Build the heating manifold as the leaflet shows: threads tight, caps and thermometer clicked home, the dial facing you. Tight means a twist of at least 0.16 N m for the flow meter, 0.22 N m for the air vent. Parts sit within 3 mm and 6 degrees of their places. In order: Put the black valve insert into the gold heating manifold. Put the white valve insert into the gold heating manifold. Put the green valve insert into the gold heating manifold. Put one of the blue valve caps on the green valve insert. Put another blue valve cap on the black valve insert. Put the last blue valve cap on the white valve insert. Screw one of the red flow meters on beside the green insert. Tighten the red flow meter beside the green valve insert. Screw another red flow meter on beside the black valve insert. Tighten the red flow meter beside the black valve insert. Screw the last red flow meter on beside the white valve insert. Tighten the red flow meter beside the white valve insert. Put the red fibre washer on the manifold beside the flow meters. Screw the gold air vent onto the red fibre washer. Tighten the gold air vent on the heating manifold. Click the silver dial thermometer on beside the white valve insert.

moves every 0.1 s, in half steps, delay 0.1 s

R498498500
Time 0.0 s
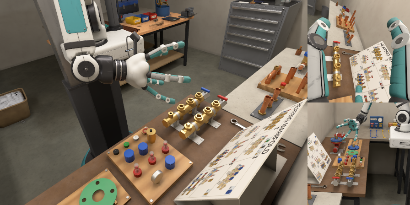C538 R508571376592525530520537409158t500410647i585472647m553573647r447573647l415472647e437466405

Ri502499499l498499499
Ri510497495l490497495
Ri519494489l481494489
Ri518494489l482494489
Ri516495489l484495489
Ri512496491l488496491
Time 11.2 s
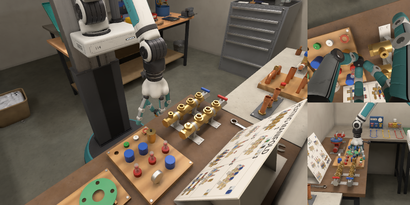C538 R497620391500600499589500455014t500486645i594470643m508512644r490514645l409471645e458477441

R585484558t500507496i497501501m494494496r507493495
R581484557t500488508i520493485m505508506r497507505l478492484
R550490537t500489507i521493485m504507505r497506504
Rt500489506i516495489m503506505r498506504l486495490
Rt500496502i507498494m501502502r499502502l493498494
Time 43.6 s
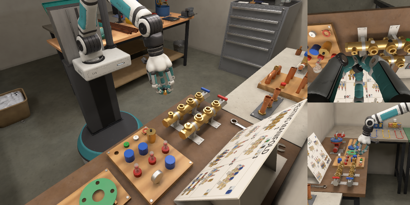C538 R504608409518597482594478473016t500492646i507502645m506510645r485522647l480495646e425514490

R515496505502534487500
R515494505501532485500i491499495l509506495
R517494505503532485500r507486493
R515494505503532485500
R515496505503532485500
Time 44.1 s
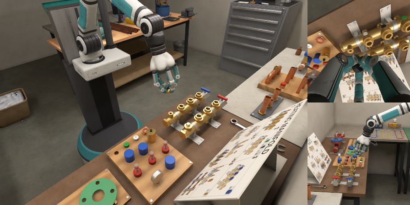C538 R509607410524594477577467445016t500491646i507501645m507511645r484523647l480495646e425514491

R515496505505532485500
R515496505505532483500
R515498505505530483500
R515496505505530485500
R515498505507530484500
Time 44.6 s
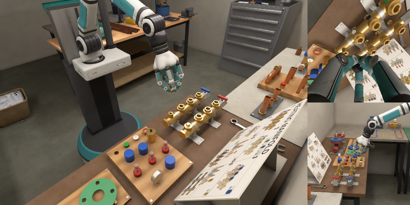C538 R514607411530591473551461424016t500491646i507501645m507511645r484523647l480495646e425513493

R516498507507530482500
R516498507507530482500
R514496507509530482500
R514498507509530482500
R516498507509530482500
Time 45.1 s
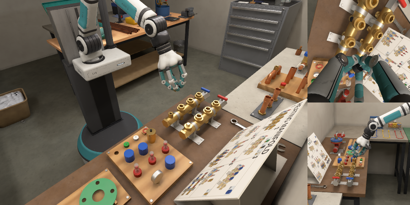C538 R519607413536588470521461410016t500491646i507501645m507511645r484523647l480495646e425513494

R516498507509530482500t499506497m495497497l510506494
R514498507510530482500
R514498507510528482500
R514498509510528482500
R514498509510528482500
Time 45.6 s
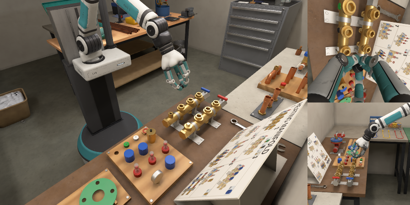C538 R524607415541585467488469406016t500491646i507501645m507511645r485523647l480495646e426513495

R512498510512528481500
R512500510512528481500
R514500507512528481500
R514498509512526481500
R512498510512526481500
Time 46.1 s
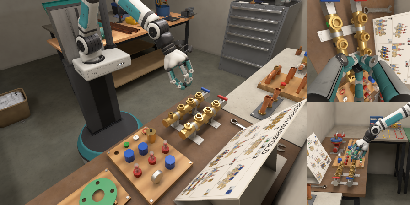C538 R529607417546581464458485410016t500491646i507501645m507511645r485523647l480495646e427513496

R512498510514526481500
R512500510514526481500
R510500510513522483500
R508498509509518486500
R505496505508514488500
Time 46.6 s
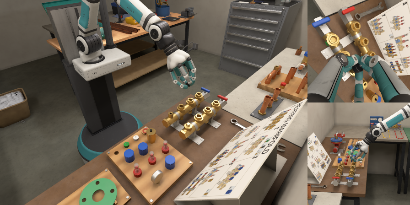C538 R533607420551578463437505422016t500491646i507501645m507511645r485523647l480495646e427513497

R503498504507510493500
R500498502
hold
hold
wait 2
R500504498497500496500
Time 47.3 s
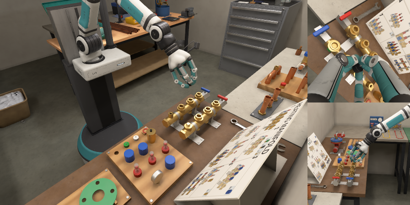C538 R535607421553576463432512428016t500491646i507501645m507511645r485523647l480495646e428513497

R503510495494500491500
R505518493491500487500
R506524491489500486500
R509528492486500480500
R507530493483500477500
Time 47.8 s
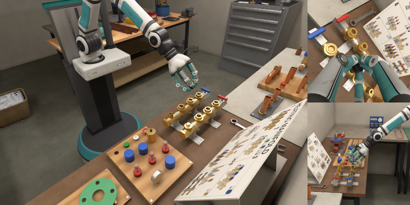C538 R537611419559569458433513427016t500491646i507501645m507511645r485523647l480495646e429514496

R501528496483500477500
R498524500483500475500
R493520506483500475500
R489516506483500475500
R487510509485500479500
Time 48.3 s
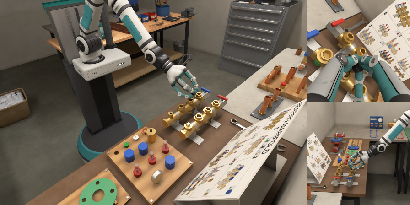C538 R538618418572547449436516425016t500491646i507501645m507511645r485523647l480495646e434517493

R486506509488500482500
R487500509491500486500t499506497r508487493
R489500506494500491500
R493500504497500495500
hold
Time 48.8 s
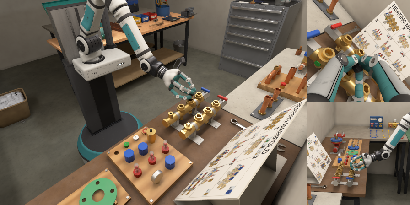C538 R535620420578531445438518423016t500491646i507501645m507511645r485523647l480495646e436519491

hold
hold
R498500498498500502500
R500504498497500505500
R500506498497498505500
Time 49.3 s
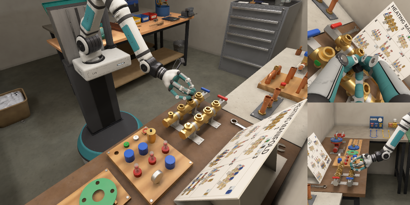C538 R535620420578530444438517423016t500491646i507501645m507511645r485523647l481495646e437520490

R498504498
R496504499498500502500
R498504500
R498504500
R498502500
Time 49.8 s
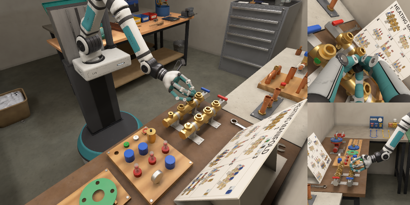C538 R536622420577531444439514422016t500491646i507501645m507511645r485523647l481495646e438520490

R496502501
R496502501
R496504501
R498502500
R498504500t499506497l507506496
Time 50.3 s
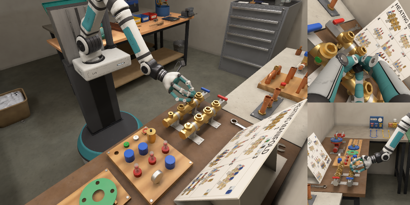C538 R535623420577531444439514422016t500491646i507501645m507511645r485523647l481494645e438521489

R498504500
R498496500t499507496i490500494m494496496r507486493l505506497
Rt499508496i489500494m493495496r507485493l506506497
Rt499508496l508507496
Rt499508496l509507495
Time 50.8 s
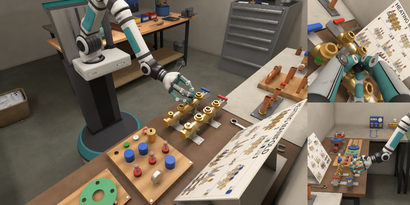C538 R536624420577531445439514422016t500491647i507501645m507510645r485522646l482494645e439521489

Rt499508496
hold
Rt499505497i492500496m495497497r506490495l506505497
Rt500502499i498500499m498499499r502497499l502501499
Rt500499500i501500500m500501500r499500500l499500500
Rm500501500
Rt500499500m500501500r500500499l499500500
Rt500499500i501499500m501501500r499500500l499500500
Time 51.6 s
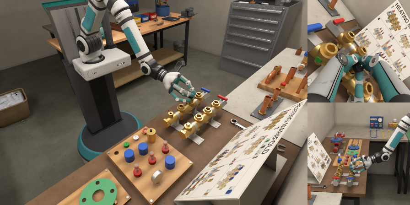C538 R536624420577531444439514422019t500490647i508501646m508512646r484524647l480494646e439521489

Rt500497500i503498500m501503500r498502500l497499500
Rt500491500i510495500m504507500r495506500l492498500
Rt500486499i516493500m506509500r492509499l486496500
Ri514493501m505507501r491509500l485496501
Rm503503501r493507500l487497501
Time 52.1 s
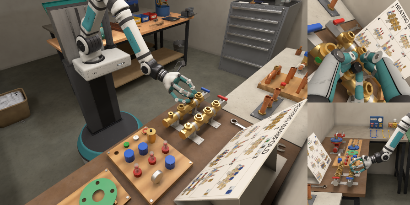C538 R536623420577531444439514422034t500481647i516497646m512517645r481529646l475491645e439521489

Rt500498500i503497501r498502500l494499501
Rr502498500l502501500
Rr503496500
Rr503496500l504502500
Rr503496500
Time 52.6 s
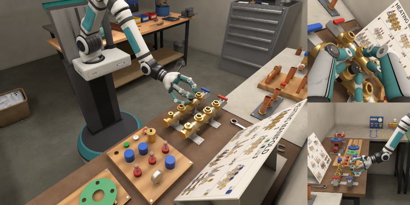C538 R536624420577531444439514422044t500474646i525492647m515520646r477532646l466489646e439521489

Rl503501500
Rr502497500
hold
Rr501497500l502501500
hold
Rl502501500
Rl502501500
Rr500497500
hold
Rr499497500
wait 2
Rr498498499l502502500
hold
Rt500498500i502499500m502502500r496500499l499501499
Rr496501499l498501499
R496496501t500496500i503499500m503503500r495502500l496500499
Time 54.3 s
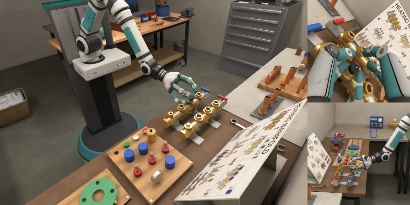C538 R536623420577531444439514422042t500474646i525492647m515521646r480529646l470490647e439521489

R496496501i503499500r495502500l495500500
R496494501t500496500i504499500m502503500r495504500l494499500
R498494498m502503500r496504500l496499500
R498494498t500496500i504499500m502504500r498504500l497498500
R498494500r501501500l499499500
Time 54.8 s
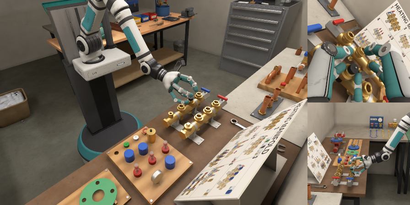C538 R535623420577531444439514422053t500468646i529490647m518525646r474533646l464489646e438521489

R498494500t500496500i504499500m502504500r501502500l498499500
R498494500m502503500r501501500
R496492501t500497500i504499500m503503500r500501500l498499500
R496492501t500497500i504499500m502503500r499501500
R498494500t500497500i504499500m502503500l498499500
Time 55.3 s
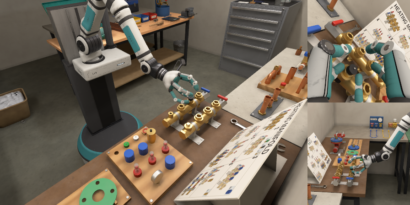C538 R536622420577531444439514422062t500464647i534489647m521530646r474536646l462488646e438520490

R498494500t500497500i503499500m502502500
R498492500l501500500
R498490500m501501500r501499500
R498484500
R496478501r502498500
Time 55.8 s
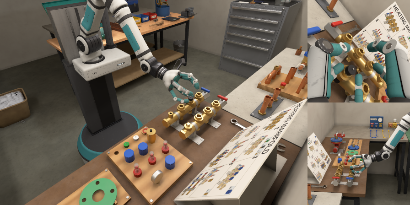C538 R536620420577531444439514422067t500460647i538488647m524532647r474536646l461487646e437520490

R496472501r502498500
R498464498r502497500
R498458498
R496464501
R496470501
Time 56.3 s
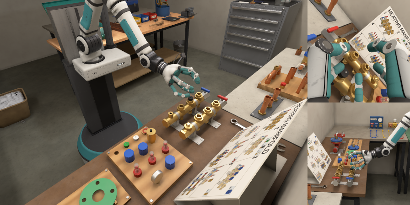C538 R536612420577531444439514422065t500460647i538488647m524533647r476533646l462487646e432516493

R498476500
R498482500
R498492500
hold
hold
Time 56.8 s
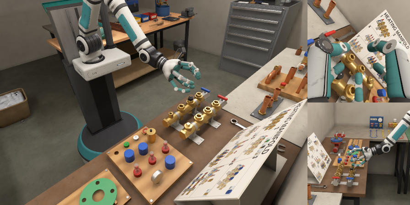C538 R535607420577531444439514422065t500460647i538488647m524533647r476532646l462487646e430514495

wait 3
Re505494495
Re509490492
Re513488491
Re514488489
Re514486489
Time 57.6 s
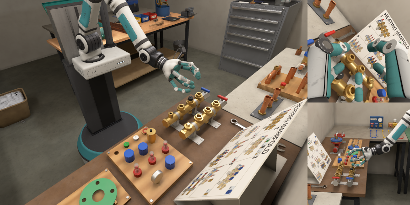C538 R535607420577531445439514422065t500460647i538488647m524533647r476532646l462487646e431512494

R496500501e518486486
Re520484486
Re521482483
Re523482483
Re523482483
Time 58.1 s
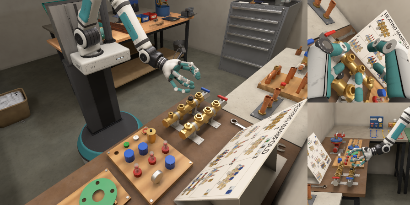C538 R535608420577531444439514422065t500460647i538488647m524533647r476532646l462487646e436508491

Re523482483
R498500500e523482483
Re523484483
Re521484483
Re521484483
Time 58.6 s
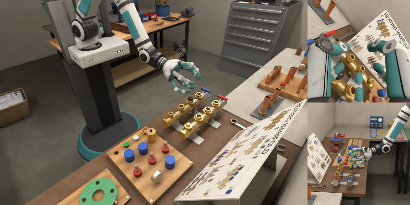C538 R536608420577531444439514422065t500460647i538488647m524533647r476532646l462487646e442503487

Re521484483
Re521486483
Re521486483
Re521486483
Re521486483
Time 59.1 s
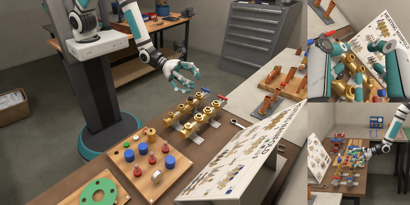C538 R536608420577531445439514422065t500460647i538488647m524533647r476532646l462487646e448498482

R496496501e519488484
Re520488486
Re518490486
Re514492489
Re511494492
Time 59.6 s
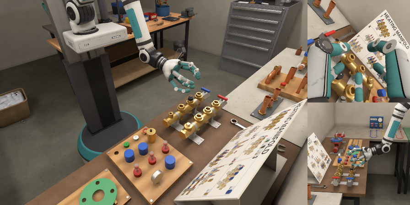C538 R535608420577531445439514422065t500460647i538488647m524533647r476532646l462487646e453495479

Re509496494
Re507496494
R498496500
Re504498497
hold
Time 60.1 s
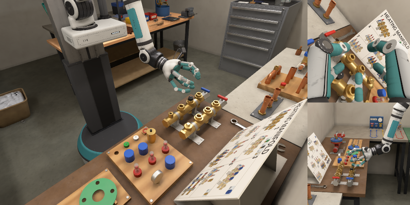C538 R535608420577531444439514422065t500460647i538488647m524533647r476532646l462487646e455494477

hold
hold
hold
R496496499499498504500t500497500i503499500m501502500r498502501l498499500
R493494497496496509500
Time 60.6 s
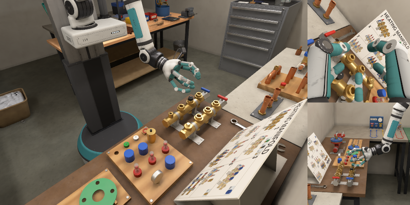C538 R536608420577531445439513422065t500460647i538488647m524533647r476532646l462487646e456493477

R493492495493496514500t500498500i502499500
R493492495492494520500l499500500
R491490494489492525500
R487488495486490529500
R485490495486488531500
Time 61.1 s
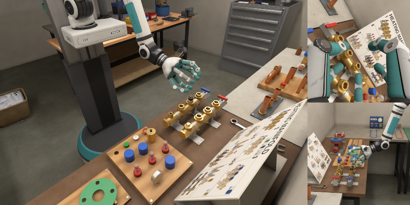C538 R534606418574540446443496418069t500457647i541487647m525535647r475534647l460487646e453489478

R483490495488488531500
R481490498488486531500
R482490500488486531500
R480490500490484529500
R478492501490484531500
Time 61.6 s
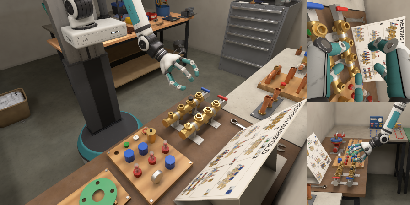C538 R530605418567555449459470414069t500457647i541487647m525535647r475534647l460487646e448483480

R476492501490484531500
R476492505492482530500
R473494506493480528500
R471494506493480528500
R469496508494480530500
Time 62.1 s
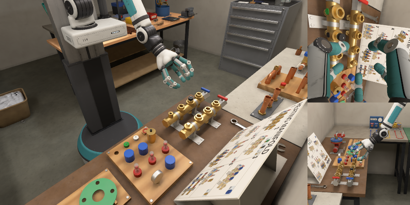C538 R523604419558568455485455412069t500457647i541487647m525535647r475534647l460487646e443477482

R469496510496480529500
R468498513495480527500
R468496513497478527500
R466498513497476527500
R464498514497476527500
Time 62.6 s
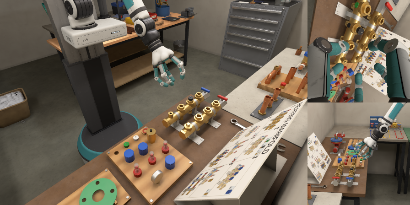C538 R515604422546580462516451415069t500457647i541487647m525535647r475534647l460487646e438473485

R462500516499476527500
R461500518503476526500
R461498518505474525500
R461498520505474524500
R459498521503474524500
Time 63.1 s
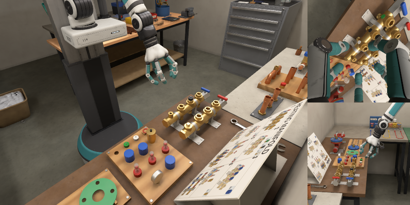C538 R504605427533590473547459422069t500457647i541487647m525535647r475534647l460487646e434470486

R458498523505474524500
R458498523507472523500
R458498523509472523500
R458496525508472521500
R456496525510472520500
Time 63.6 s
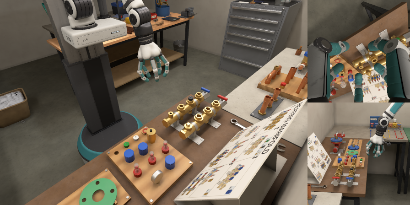C538 R493605433518597485573476436069t500457647i541487647m525535647r475534647l460487646e431468488

R457494527510472520500
R459494527512474518500
R462492524511476516500
R467492519509480513500
R477494515508484509500
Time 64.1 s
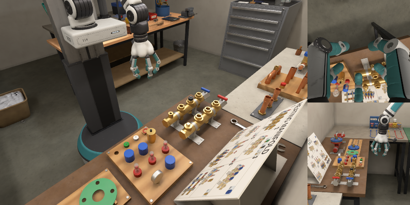C538 R482603441504600497589495455069t500457647i541487647m525535647r475534647l460487647e429466489

R484496511506490507500
R489498506503496504500
R494498501
hold
hold
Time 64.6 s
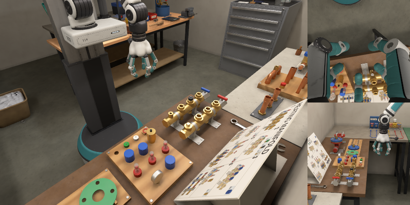C538 R479603443500600500592500461069t500457647i541487647m525535647r475534647l460487646e428465490

R498498500
B506499500
B515498500
B526496500
B535494500
B541493500
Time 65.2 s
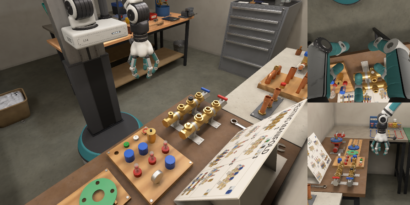C538 R482603438500600500592500461069t500457647i541487647m525535647r475534647l460487647e431465484

B544493500
B545493500
B543494500
B538494499
B531495499
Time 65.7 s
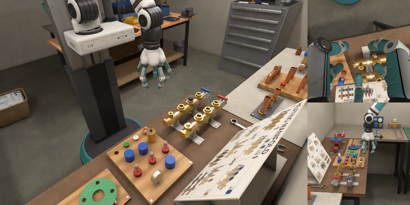C538 R494603416500600500592500461069t500457647i541487647m525535647r475534647l460487646e443466463

B523496500
B512498500
hold
hold
hold
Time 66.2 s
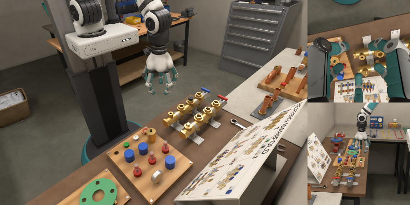C538 R499603407500600500592500461069t500457647i541487647m525535647r475534647l460487646e448465455

hold
hold
hold
hold
hold
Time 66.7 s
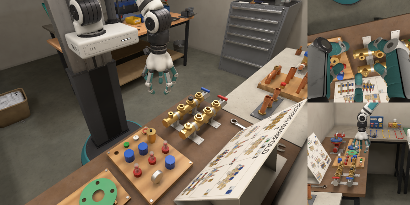C538 R499603407500600500592500461069t500457647i541487647m525535647r475534647l460487646e448466454

Rt500498501i504499501m502502501r499502500l496499501
Rt500486504i516495502m508511504r492512503l484495503
Rt500471504i541487500m516522503r482525503l459487501
Rt500464500i562480485m523531499r479529500l437480485
Rt500471497i553483481m520528497r481527497l447483481
